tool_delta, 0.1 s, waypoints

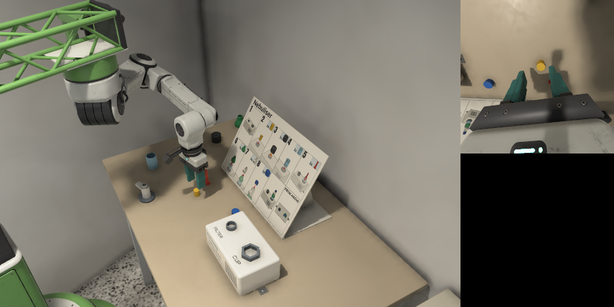R -162 926 1108, 0 100 -1, -66 1 75, 46. Base. Camera 1758, -3 59 81, 100 5 0

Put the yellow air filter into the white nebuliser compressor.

R503503509499500501500 B500500500
